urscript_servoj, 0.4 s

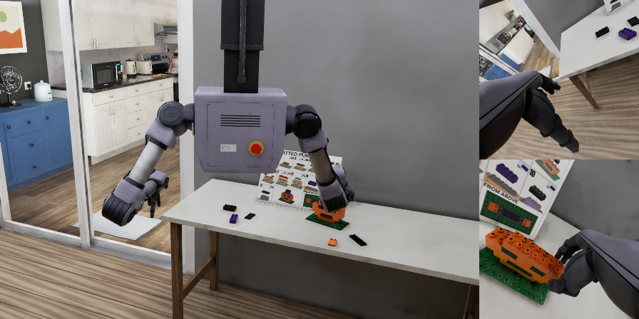R joints 7 24 81 0 -60 43, 502 -505 99, 0 1 -100, 77 -64 0, 42, tips 15 19 124, 23 76 125, 5 75 125, -12 41 59, -28 39 53. L joints -31 29 129 12 -59 21, 330 350 148, 0 0 -100, -100 0 0, 96, tips 15 12 123, 26 -105 124, 5 -106 125, -16 -106 122, -40 -102 103. Torso joints 528. Base. Camera -1423 39 929, 95 -3 -30, -2 -100 2
servoj([0.1228, 0.4177, 1.4194, -0.0010, -1.0496, 0.7450]) # right
rq_move(144) # right
set_thumb([0.015, 0.019, 0.124]) # right
set_index([0.023, 0.076, 0.125]) # right
set_middle([0.005, 0.075, 0.125]) # right
set_ring([-0.012, 0.041, 0.059]) # right
set_little([-0.028, 0.039, 0.053]) # right
servoj([-0.5477, 0.5003, 2.2513, 0.2066, -1.0248, 0.3619]) # left
rq_move(0) # left
set_thumb([0.015, 0.012, 0.123]) # left
set_index([0.026, -0.105, 0.124]) # left
set_middle([0.005, -0.106, 0.125]) # left
set_ring([-0.016, -0.106, 0.122]) # left
set_little([-0.040, -0.102, 0.103]) # left
set_torso([0.528])
set_base([0.000, 0.000, 0.0000])

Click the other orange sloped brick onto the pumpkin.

rq_move(137) # right
set_thumb([0.014, 0.016, 0.124]) # right
set_middle([0.005, 0.077, 0.125]) # right
set_ring([-0.012, 0.040, 0.065]) # right
set_little([-0.027, 0.038, 0.058]) # right
set_base([0.000, 0.000, -0.0001])
